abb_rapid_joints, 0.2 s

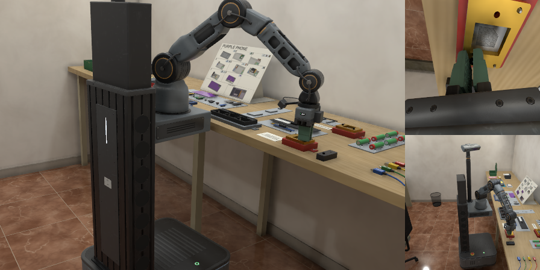R joints 70 44 88 0 48 8, 241 -485 44, 0 0 -100, 98 21 0, 7. Torso joints 463. Base. Camera -895 -1142 422, 67 68 -29, 72 -69 4
MoveAbsJ [69.6,43.7,87.9,0.1,48.2,8.5], vmax, fine, tool0;
g_MoveTo 6.9;
Set_torso [463.4];
Set_base [0.0,0.0,0.0];

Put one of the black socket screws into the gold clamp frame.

MoveAbsJ [69.5,43.8,88.0,-0.1,48.4,39.1], vmax, fine, tool0;
g_MoveTo 0.2;
